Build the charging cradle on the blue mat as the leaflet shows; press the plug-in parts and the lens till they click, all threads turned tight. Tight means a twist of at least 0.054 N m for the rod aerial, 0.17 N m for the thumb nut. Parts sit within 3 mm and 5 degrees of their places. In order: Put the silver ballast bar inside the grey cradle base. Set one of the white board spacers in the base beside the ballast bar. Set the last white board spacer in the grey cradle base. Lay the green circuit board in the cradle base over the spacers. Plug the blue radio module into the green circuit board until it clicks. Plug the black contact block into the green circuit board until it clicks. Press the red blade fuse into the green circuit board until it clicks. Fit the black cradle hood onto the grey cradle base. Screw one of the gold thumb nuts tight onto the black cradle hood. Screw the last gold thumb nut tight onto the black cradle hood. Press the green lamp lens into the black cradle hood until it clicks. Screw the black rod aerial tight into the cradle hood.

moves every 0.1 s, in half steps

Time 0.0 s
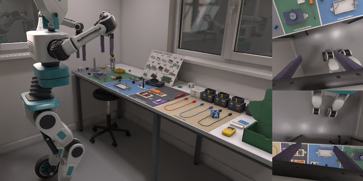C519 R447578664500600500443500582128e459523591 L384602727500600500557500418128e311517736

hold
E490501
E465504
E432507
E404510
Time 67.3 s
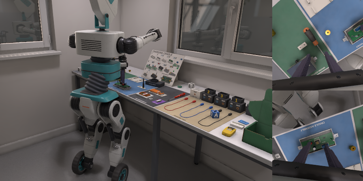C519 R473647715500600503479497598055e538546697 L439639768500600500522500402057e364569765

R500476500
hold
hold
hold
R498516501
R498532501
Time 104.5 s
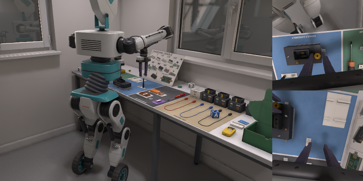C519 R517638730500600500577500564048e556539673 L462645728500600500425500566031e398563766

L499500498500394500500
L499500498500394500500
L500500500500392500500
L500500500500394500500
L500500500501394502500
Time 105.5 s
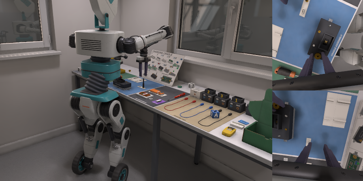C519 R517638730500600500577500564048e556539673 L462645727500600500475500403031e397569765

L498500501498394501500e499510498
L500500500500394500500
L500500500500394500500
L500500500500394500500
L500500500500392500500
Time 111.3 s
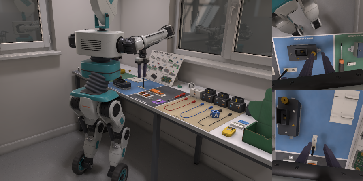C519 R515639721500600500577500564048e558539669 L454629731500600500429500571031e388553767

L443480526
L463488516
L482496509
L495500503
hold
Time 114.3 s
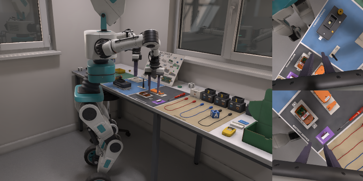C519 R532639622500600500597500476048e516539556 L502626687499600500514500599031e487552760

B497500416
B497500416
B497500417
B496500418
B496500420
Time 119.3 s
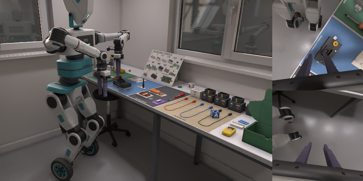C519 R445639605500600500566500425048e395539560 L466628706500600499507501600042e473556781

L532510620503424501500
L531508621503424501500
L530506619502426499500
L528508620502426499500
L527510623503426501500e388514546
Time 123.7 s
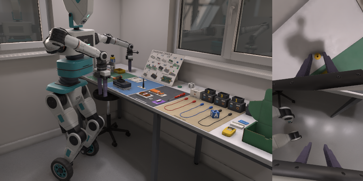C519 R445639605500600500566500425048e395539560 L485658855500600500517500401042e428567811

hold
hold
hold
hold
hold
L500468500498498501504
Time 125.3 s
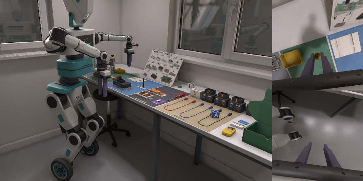C519 R445639605500600500566500425048e395538560 L484633808500600502552501415024e409564814

L497492368496478500500e516506500
L497494368498478501500e534500499
L496494369498478501500e543496498
L496492369497476502500e554496497
L496492369497476502500
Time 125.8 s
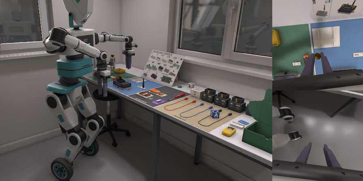C519 R445639605500600500566500425048e395539560 L483631772500600501570501428024e419564813

L497492368498478501500
L496492369497480499500
L496492369497478499500
L497494370498478501500
L498492372498478501500
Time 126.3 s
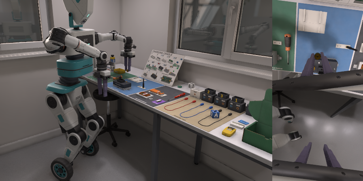C519 R445639605500600500566500425048e395538560 L483629736500600501583501444024e446559805

L497492370497478499500
L497494370497478499500e605476407
L496502377498478501500e594476399
L499528410498478501500
L499552447497480499500
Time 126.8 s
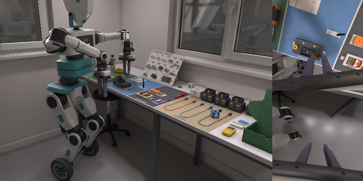C519 R445639605500600500566500425048e395539560 L482632706499600501593501462024e473555781

L500544477497488499500
L501524495
hold
L501502502
hold
hold
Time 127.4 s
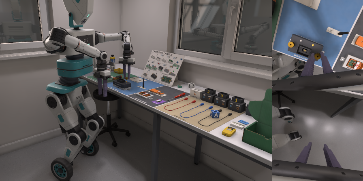C519 R445639605500600500566500425048e395539560 L482637704499600500594500465024e475557778

L500500500
hold
L498500501
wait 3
L497514495
L495528491
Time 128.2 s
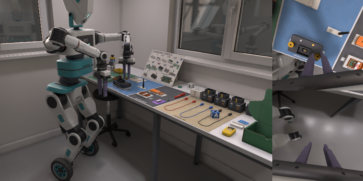C519 R445639605500600500566500425048e395539560 L482638704499600500594501465024e475558778

L497528495
L499522498499500498500
L500518500
L500512500
L500506500
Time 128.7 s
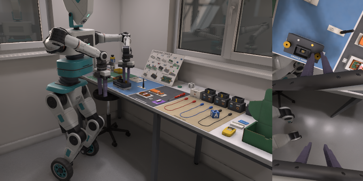C519 R446639605500600500566500425048e395539560 L481644703501600500594499465024e476560777

hold
hold
L498504501501544502500
L498504501501590502500e503494498
L498502501500604500500
L498502501500606500500
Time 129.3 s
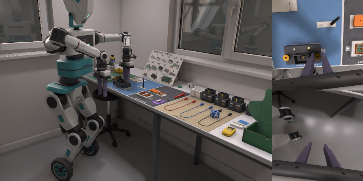C519 R445639605500600500566500425048e395539560 L481644703501600499564499423024e476559776

L498502501501608502500e503496498
L498502501501608502500
L498502501500606500500
Re498500501 L498502501500604500500e502492496
L498502501502606499500
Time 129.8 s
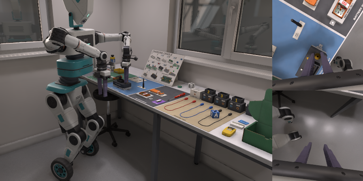C519 R446639605500600500566500425048e395538560 L481644703500600499468499405024e476558776

L498502501502606499500
L498502501500606500500
L498502501501606502500e502492499
L499502503502606499500
L499502503502604499500
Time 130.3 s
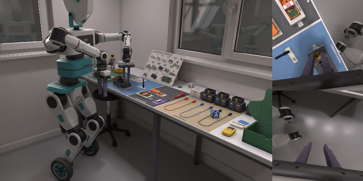C519 R446639605500600500566500425048e395538560 L481644703500600500402500478024e477557776

L499502503500604500500
L499502503500606500500e500496496
L499502503502606499500
L499502503502606499500
L499502503502606499500e502492496
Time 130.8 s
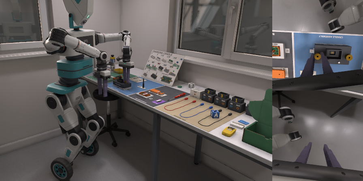C519 R446639605500600500566500425048e395539560 L481644703500600500429500571024e476556776

L499500503500606500500
L499500503500606500500
L499500503502604499500
L501500502500604500500e501492497
L501500502500606500500
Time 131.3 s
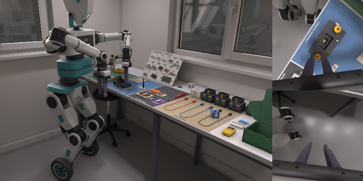C519 R446639605500600500566500425048e395538560 L481644703500600500522500598024e477555775

L501500502502606499500
L500500500500606500510
L500500500500606500507e501494497
L500500500500590500500
L500500500500516500500
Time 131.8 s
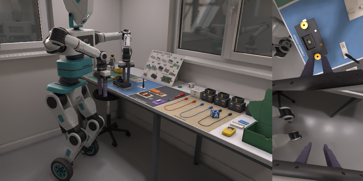C519 R445639605500600500566500425048e395538560 L481645703500600500593500537031e477554775

L500500500500436500500
L500500500500400500500e500500500
L500500500502394499500
L500500500502394499500
L500500500500394500500
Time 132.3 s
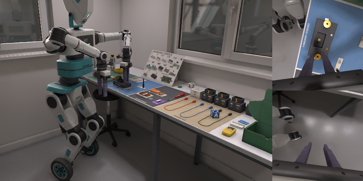C519 R445639605500600500566500425048e395538560 L481645703500600500535500594031e477555775

L501500502500392500500e499500505
L500500500500392500500
L502500499500394500500
L500500500500394500500e499504498
L500500500500394500500
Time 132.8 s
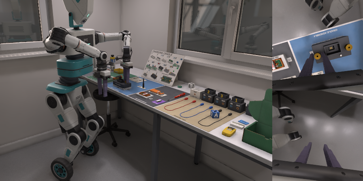C519 R446639605500600500566500425048e395538560 L481645704500600500438500579031e477556775

L499500498500394500500
L500500500500394500500e501502497
L500500500500394500500
L500500500500394500500
L498500501501394502500e500502500
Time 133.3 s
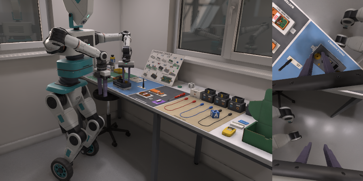C519 R445639605500600500566500425048e395539560 L481645703500600500401500489031e476557776

L500500500500394500500
L502500499500394500500
L500500500500394500500e500502500
L500500500500394500500
L500500500500394500500
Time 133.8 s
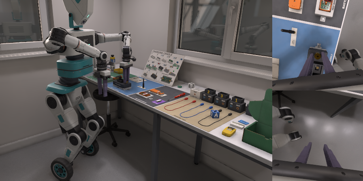C519 R445639605500600500566500425048e395538560 L481644703500600500457500410031e476558776

L498502501500392500500e500500500
L500500500500394500500
L500500500500394500500
L500500500498394501500
L500500500500394500500e499504503
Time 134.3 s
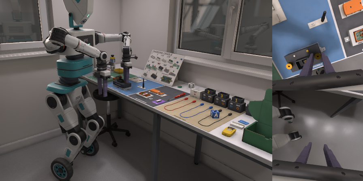C519 R445639605500600500566500425048e395538560 L481645703500600500555500416031e476559776

L500500500500394500500
L500500500500400500479e499502503
L500500500500432500500
L500500500500470500500
L498500501500490500500
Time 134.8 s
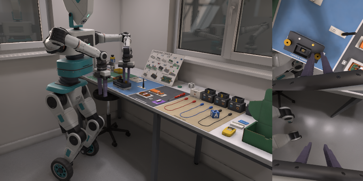C519 R446639605500600500566500425048e395538560 L481645703500600500596500473024e476560776

hold
hold
hold
hold
L500500500500546500500
L498500501500592500500e503494501
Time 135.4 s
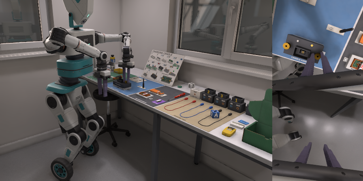C519 R446639605500600500566500425048e395538560 L481645703500600500588500452023e476560776

L498500501500606500500
L498500501500608500500
L498500501500608500500e502496499
L498500501500608500500
L498500501500608500500
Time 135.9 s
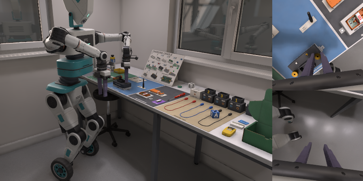C519 R446639605500600500566500425048e395538560 L481645703500600500504500400023e476559776

Re498500501 L498500501500608500500e501492497
L498500501500608500500
L498500501500608500500
L498500501500606500500
L498500501500606500500e501492497
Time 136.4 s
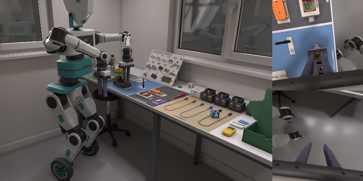C519 R446639605500600500566500425048e395538560 L481645703500600500417500444023e476558776

L498500501500608500500
L499500503500608500500
L499500503500608500500
L499500503500608500500e500492500
Re498506497 L499500503500608500500
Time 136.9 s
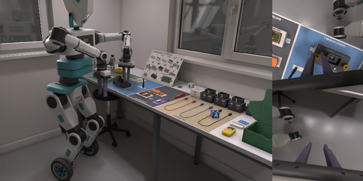C519 R446639605500600500566500425048e395538560 L481645703500600500410500543023e477556775

L499500503502606499500
L499500503502606499500
L499500503500608500500e500492500
L501500502500608500500
L501500502500608500500
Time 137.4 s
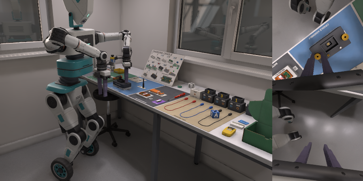C519 R445639605500600500566500425048e395538560 L481645703500600500490500600023e477555775

L501500502500608500500
L501500502500608500500e500492500
L501500502500606500500
L500500500500606500510
L500500500500608500507e501494497
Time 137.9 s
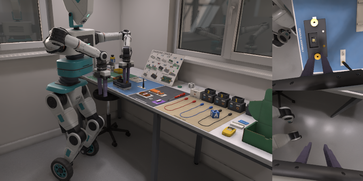C519 R446639605500600500566500425048e395538560 L481645703500600500580500560023e477555775

L500500500500594500500
L500500500500516500500
L500500500500436500500
L500500500500400500500e499504503
L500500500500394500500
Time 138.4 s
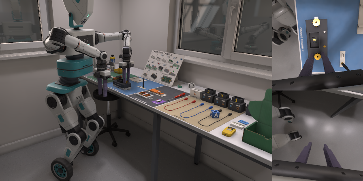C519 R445639605500600500566500425048e395539560 L481645703500600500562500579030e477555775

L500500500500394500500e499500503
L500500500500394500500
L500500500500394500500
L500500500500394500500e499502503
L500500500502394499500
